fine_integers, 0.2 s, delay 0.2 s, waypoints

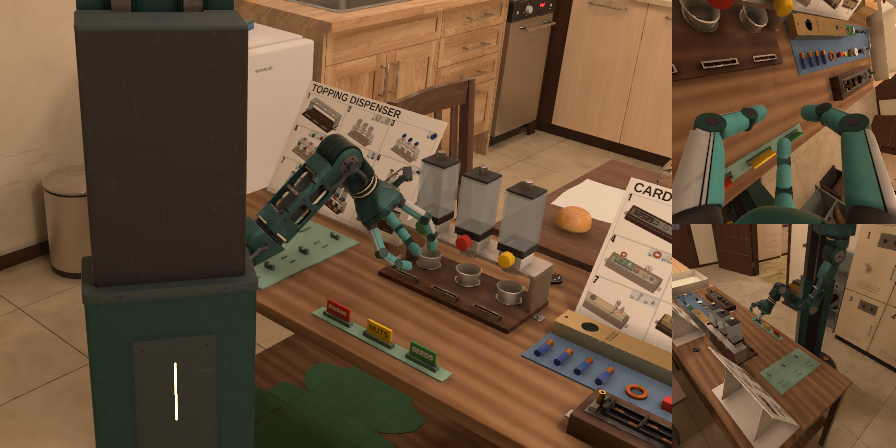R 117 -470 158, -40 -58 -71, -92 25 31, 47, tips 0 -32 152, 28 16 152, -28 16 152. Base. Camera -1192 82 883, 86 -26 -43, -26 -96 6
11743,-47034,15796,15467,-17986,2506,4725,0,-3194,15228,2754,1590,15205,-2775,1602,15229,0,0,0

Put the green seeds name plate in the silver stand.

8883,-46521,15307,16946,-10549,2138,4705,0,-3203,15226,2737,1630,15200,-2756,1641,15213,-3,0,1
